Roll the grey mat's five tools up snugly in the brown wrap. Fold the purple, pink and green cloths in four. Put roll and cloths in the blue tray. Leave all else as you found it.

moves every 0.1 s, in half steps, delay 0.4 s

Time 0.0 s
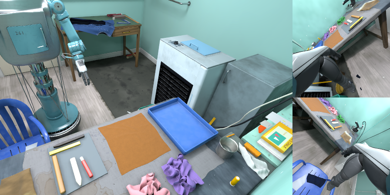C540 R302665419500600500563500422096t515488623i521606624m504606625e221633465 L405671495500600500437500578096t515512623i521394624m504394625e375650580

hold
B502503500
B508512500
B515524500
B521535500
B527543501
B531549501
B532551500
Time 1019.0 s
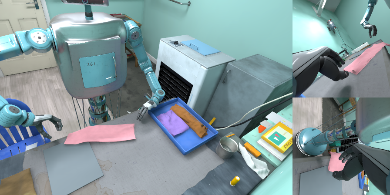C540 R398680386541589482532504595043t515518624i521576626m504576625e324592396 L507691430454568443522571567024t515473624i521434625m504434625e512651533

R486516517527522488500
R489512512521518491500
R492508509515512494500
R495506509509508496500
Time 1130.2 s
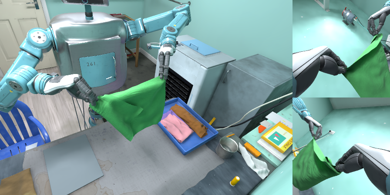C540 R466591353576563486561422485000t515538625i521547625m502547626e362625382 L524583386503577436512563576000t512460625i521454624m506451626e554553502

R497522496503512495500 L476462473504486468500e451456456
R498522499505510496500 L476464473503486470500e454464456
R498520499505510496500 L479464472503486467500e455472454
R499518497503510495500 L478468474503486467500
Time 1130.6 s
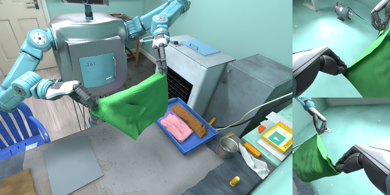C540 R466596352578561483557421478000t515538625i521547625m502547626e361630386 L522574381528575440519557580000t512460625i521454624m506451626e545540494

R500518500503510495500 L478472474504486468500
R499516502505510496500 L480472475504486468500
R500514500505508496500 L480474475503486467500e446484458
R500514500504508497500 L479476477503486467500e456496457
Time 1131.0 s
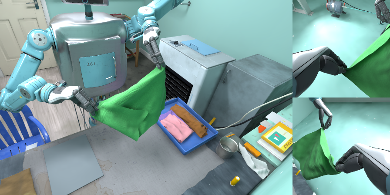C540 R465600352578559479552420472000t515538625i521547625m502547626e362635391 L518567376548569445522551583000t512459625i521454624m506451626e535532485

R502516501502510497500 L480478475503486467500e460504452
R502516501504510497500 L480480475503486467500e460508452
R502514501504508497500 L480480475503486467500e460510452
R501514503504508497500 L478480474505486466500e459514454
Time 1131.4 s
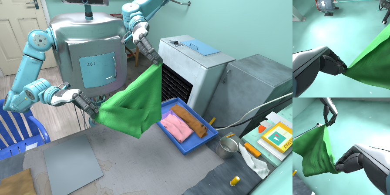C540 R465604351579556475546418465000t515539625i521548625m502547626e364641396 L514559371570554454525542587000t512459625i521454624m506450626e523526476

R503514504504508497500 L478482474505486466500e454512456
R503514502504508497500 L477484476503488467500e453516457
R503512502504508497500 L479482477503488467500e459520459
R503512502503508499500 L481486476502488469500e465526460
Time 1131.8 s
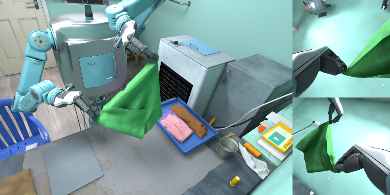C540 R466606352579554471542418460000t516539625i521548625m502546626e368646401 L509555366585538463525534591000t512459625i522454624m506450626e514528466

R503512502503506499500 L487488481500490475500e472524468
L491490488501492482500e482518479
R502508501 L498490495500496488500
L504492497
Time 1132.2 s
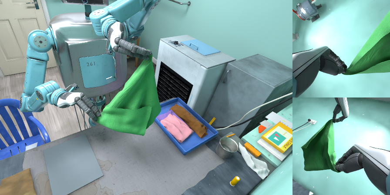C540 R467608352579552468536418456000t516539625i521548625m502546626e372650406 L504551361594518472524524594000t512459625i522454624m506450627e504532456

hold
hold
hold
hold
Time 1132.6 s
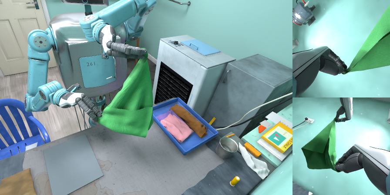C540 R467608352579551466534418454000t516540625i521548625m502546625e375651408 L501550358597506477521520596000t512459625i522454624m506450627e500535451

hold
hold
hold
hold
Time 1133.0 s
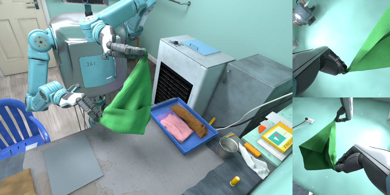C540 R467609353579551466534418454000t516540625i521548625m502546625e375651408 L501550358597505477521520596000t512459625i522454624m506450627e499536451

hold
R500504500
R504498500
R508490502t502526489m502493496
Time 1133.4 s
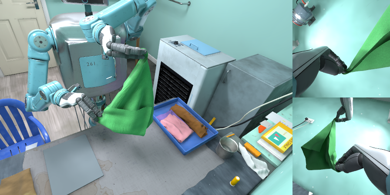C540 R467609353579551466534418454000t516540625i521548625m502546626e375651408 L501550358597505477521520596000t512459625i522454624m506450627e499536451

R506492501t501517493i499492497m502499498
Rt500498498i500511502m501513500
Rt499485499i500519501m501520500
Rt499483499i499522500m501517500
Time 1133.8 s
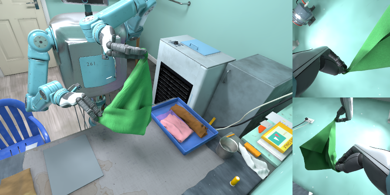C540 R468608353579552466534418454000t516540625i521548625m502546625e375651408 L501550358597505477521520596000t512459625i522454624m506450627e500536451

Rt498482500i499518497m501513500
Rt499493500i500508498
Rt500499500i500501500
hold
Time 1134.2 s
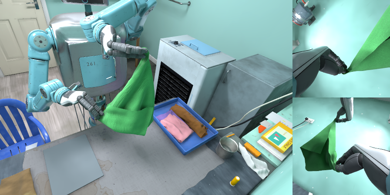C540 R469607353578552466534418454005t517537624i521557627m503557625e377651407 L502549358597505477521521595000t512459625i522454624m506450627e500535451

hold
R491504504504500493500i500499500
R480510507508500486500
R471518511514498480500
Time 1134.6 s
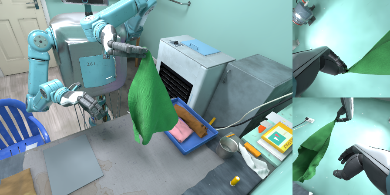C540 R469607353578552466535418454034t515521624i521572625m504570625e376651407 L502549358597505477521521595000t512459625i521454624m506450627e500535451

R465520513516498475500
R464522512517498473500
R464520512517498473500
R469516510514500478500
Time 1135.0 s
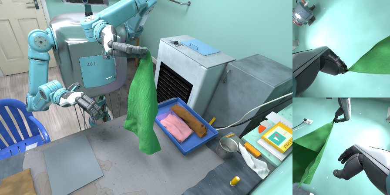C540 R467608354581549467531418452033t515523624i521571625m504570625e375652410 L502549358597505477521521595000t512459625i521454624m506450627e500535451

R477512508512500484500
R488508505
R497504501502500497500
hold
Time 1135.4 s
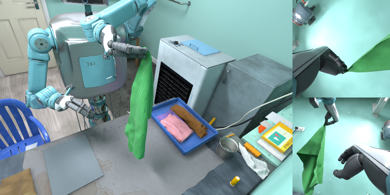C540 R460612356589537474516420442033t515523624i521571625m504570625e367655420 L502549358597505477521521595000t512459625i521454624m506450627e500535451

hold
hold
hold
hold
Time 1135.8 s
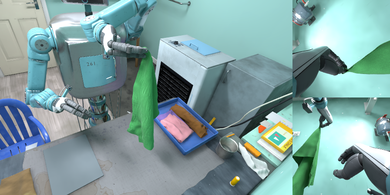C540 R456613358592531476510422438033t515523624i521571625m504570625e364655425 L502549358597505477521521595000t512459625i521454624m506450627e500535451

hold
hold
hold
hold
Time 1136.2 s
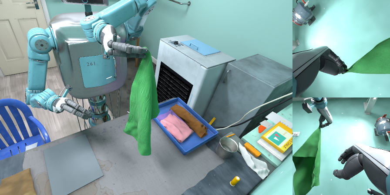C540 R457613358592531476510422438033t515523624i521571625m504570625e364656425 L502549358597505477521521595000t512459625i521454624m506450627e500535451

hold
hold
hold
hold
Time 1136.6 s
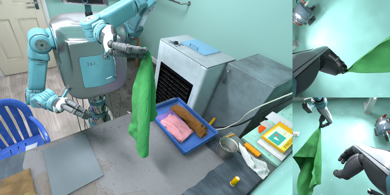C540 R457613358592531476510422438033t515523624i521571625m504570625e364656425 L502549358597505477521521595000t512459625i521454624m506450627e500535451

hold
hold
hold
hold
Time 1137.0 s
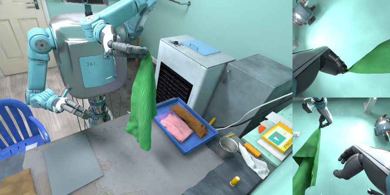C540 R457613358592531476510422438033t515523624i521571625m504570625e364656425 L502549358597505477521521595000t512459625i521454624m506450627e500535451

hold
hold
hold
hold
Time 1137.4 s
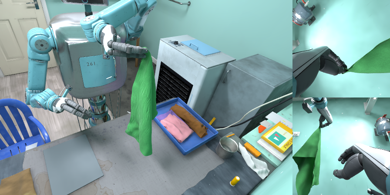C540 R457613358592531476510422438033t515523624i521571625m504570625e364656425 L502549358597505477521521595000t512459625i521454624m506450627e500535451

hold
hold
hold
hold
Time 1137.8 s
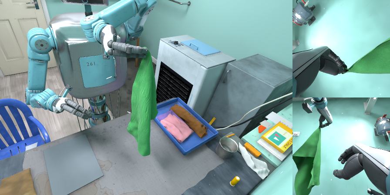C540 R457613358592531476510422438033t515523624i521571625m504570625e364656425 L502549358597505477521521595000t512459625i521454624m506450627e500535451

hold
hold
hold
hold
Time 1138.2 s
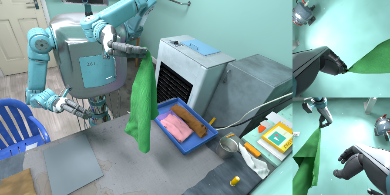C540 R457613358592531476510422438033t515523624i521571625m504570625e364656425 L502549358597505477521521595000t512459625i521454624m506450627e500535451

hold
hold
hold
hold
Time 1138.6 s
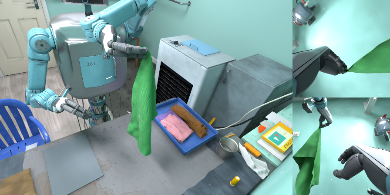C540 R457613358592531476510422438033t515523624i521571625m504570625e364656425 L502549358597505477521521595000t512459625i521454624m506450627e500535451

hold
hold
hold
hold
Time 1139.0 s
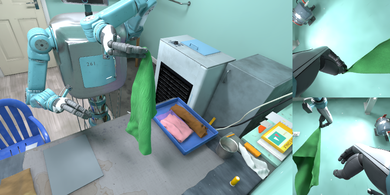C540 R457613358592531476510422438033t515523624i521571625m504570625e364656425 L502549358597505477521521595000t512459625i521454624m506450627e500535451

hold
hold
hold
hold
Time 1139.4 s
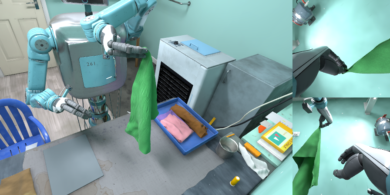C540 R457613358592531476510422438033t515523624i521571625m504570625e364656425 L502549358597505477521521595000t512459625i521454624m506450627e500535451

hold
hold
hold
hold
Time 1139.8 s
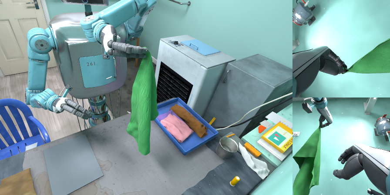C540 R457613358592531476510422438033t515523624i521571625m504570625e364656425 L502549358597505477521521595000t512459625i521454624m506450627e500535451

hold
hold
hold
hold
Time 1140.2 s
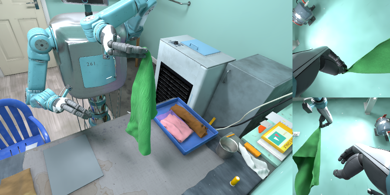C540 R457613358592531476510422438033t515523624i521571625m504570625e364656425 L502549358597505477521521595000t512459625i521454624m506450627e500535451

hold
hold
hold
hold
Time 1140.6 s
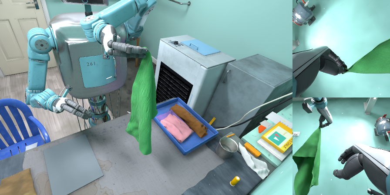C540 R457613358592531476510422438033t515523624i521571625m504570625e364656425 L502549358597505477521521595000t512459625i521454624m506450627e500535451

hold
hold
hold
hold
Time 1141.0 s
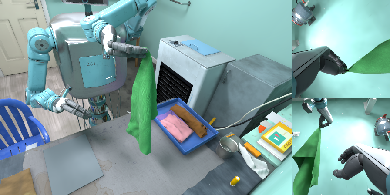C540 R457613358592531476510422438033t515523624i521571625m504570625e364656425 L502549358597505477521521595000t512459625i521454624m506450627e500535451

hold
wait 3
Re514508508
Re532514520
Re546516528
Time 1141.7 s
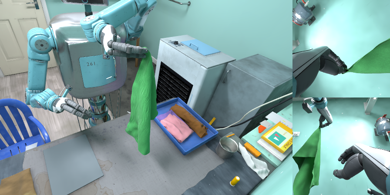C540 R457613358592531476510422438033t515523624i521571625m504570625e364656425 L502549358597505477521521595000t512459625i521454624m506450627e500535451

Re554514530
Re562514533
Re566510533
R501502503501500498500t500499500e560506532
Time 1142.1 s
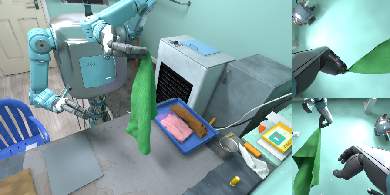C540 R457613358592531476510422438033t515523624i521571625m504570625e368657427 L502549358597505477521521595000t512459625i521454624m506450627e500536451

R502508505504502493500t501505499i500496499m500498499
R501514507509504489500t500502500i500499500m500499500e504502530
R504520509513504482500t500506499i500496499m500498499e485502531
R505522512514506476500t501512497i500492498m500496499e478500531
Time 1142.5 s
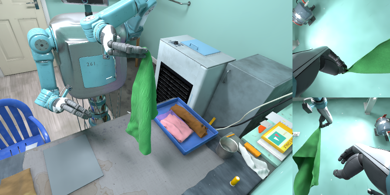C540 R457613358592531476510422438033t515523624i521571625m504570625e380660433 L502549358597505477521521595000t512459625i521454624m506450627e500535451

R508524514515506474500t500498501i500501501m500501501e478500531
R511526513517506473500i500504501m500502501e480498528
R513526514517506473500t499493502e485498523
R514526515516506472500e486498520
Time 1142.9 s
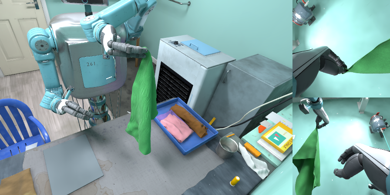C540 R457616359594522476500426433025t515527623i521567625m504568624e383660440 L502549358597505477521521595000t512459625i521454624m506450627e500535451

R515526513516506472500t500499500
R516526512517506473500
R516526512517506473500e486500492
R518526513517506473500e497500494
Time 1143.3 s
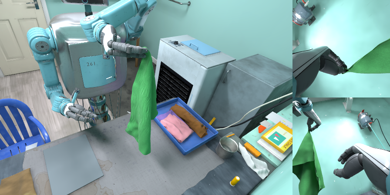C540 R460621362596507473483436425029t515525624i521569625m504569625e379660446 L502549358597505477521521595000t512459625i521454624m506450627e500535451

R520524514516506472500
R520524514516508472500
R524524511517508473500
R527524509517506473500
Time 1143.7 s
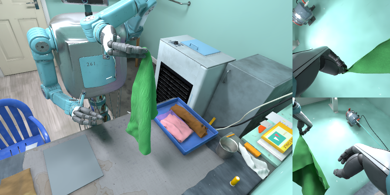C540 R463626365594491468468451419030t515524624i521569625m504569625e375660446 L502549358597505477521521595000t512459625i521454624m506450627e500536451

R531522506515506474500e532502488
R533522503515506474500e533502477
R537524500517506473500e540500474
R539524499517506473500e547498478
